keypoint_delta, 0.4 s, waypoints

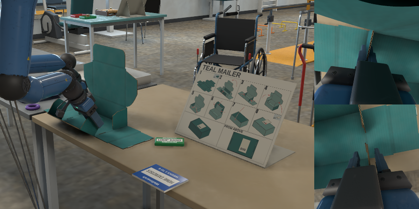R -236 580 1544, 40 84 36, 68 -1 -74, 42. L -327 601 1792, 22 95 20, 68 0 -74, 6. Base. Camera 639, 0 31 95, 100 0 0

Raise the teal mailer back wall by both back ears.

R516526514499500501499500501 L494507495505497512514497504 B500500500
